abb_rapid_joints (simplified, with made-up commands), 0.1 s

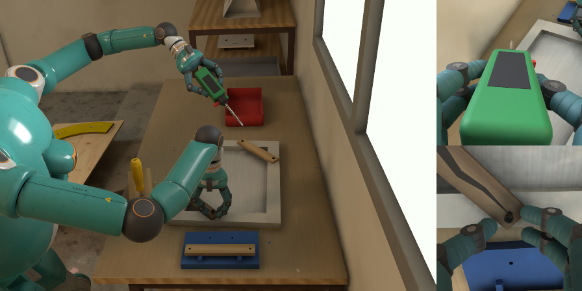R joints 81 36 -53 81 -109 98 -108, 538 -91 52, -1 1 -100, 96 -28 -2, 22, tips 0 -20 145, 12 19 147, -12 19 147. L joints 79 78 -45 96 -69 50 -140, 605 190 295, 47 -67 -57, -88 -30 -38, 35, tips 0 27 144, 12 -26 146, -12 -26 146. Torso joints 448. Base. Camera 393 -1069 870, 15 84 -52, 98 -20 -5
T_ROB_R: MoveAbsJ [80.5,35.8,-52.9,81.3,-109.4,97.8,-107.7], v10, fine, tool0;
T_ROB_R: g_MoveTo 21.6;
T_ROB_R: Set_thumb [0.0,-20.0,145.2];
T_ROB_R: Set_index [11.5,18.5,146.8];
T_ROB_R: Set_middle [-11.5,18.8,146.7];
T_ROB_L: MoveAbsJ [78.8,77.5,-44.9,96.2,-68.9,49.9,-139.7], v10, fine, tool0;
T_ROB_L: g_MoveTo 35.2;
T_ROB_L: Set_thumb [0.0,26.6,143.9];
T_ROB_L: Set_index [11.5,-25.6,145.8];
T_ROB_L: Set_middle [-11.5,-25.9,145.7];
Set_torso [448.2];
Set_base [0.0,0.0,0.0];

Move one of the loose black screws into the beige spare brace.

T_ROB_R: g_MoveTo 12.4;
T_ROB_R: Set_thumb [0.0,-16.1,145.2];
T_ROB_R: Set_index [11.5,13.6,146.8];
T_ROB_R: Set_middle [-11.5,14.4,146.7];
T_ROB_L: MoveAbsJ [78.8,77.6,-44.9,96.3,-68.8,49.9,-139.7], v20, fine, tool0;
T_ROB_L: g_MoveTo 20.3;
T_ROB_L: Set_thumb [0.0,-8.0,128.1];
T_ROB_L: Set_index [11.5,2.2,135.1];
T_ROB_L: Set_middle [-11.5,1.9,135.3];
